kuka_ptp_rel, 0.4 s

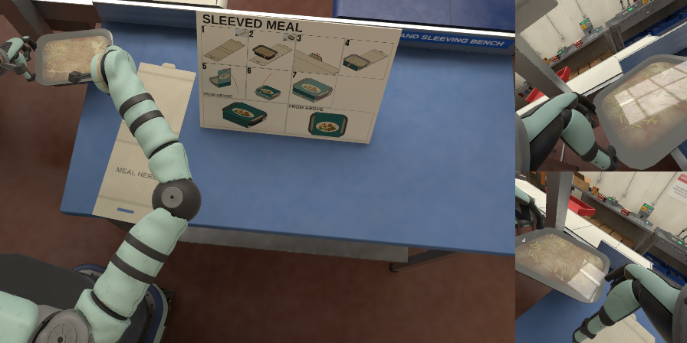R joints 102 44 -71 72 -112 68 -156, 666 -27 988, -13 28 -95, 96 27 -5, 62, tips 13 -11 103, 13 91 103, 5 36 63. L joints 89 57 -57 98 87 -100 119, 638 158 979, 11 -24 -97, -91 -41 0, 38, tips 11 -5 97, 11 -75 97, 5 -37 61. Torso joints 169. Base. Camera 250 -514 1963, 28 8 -96, 30 -95 1

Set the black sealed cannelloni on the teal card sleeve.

R: PTP_REL {A1 -2.88, A2 14.03, A3 0.07, A4 21.67, A5 -5.34, A6 0.39, A7 13.87}
R: GRIP(60.9)
R: SET_index({index_x 1.0, index_y -0.1, index_z 0.0})
L: PTP_REL {A1 1.75, A2 -2.02, A3 -1.85, A4 8.04, A5 1.97, A6 -3.76, A7 7.61}
L: GRIP(37.2)
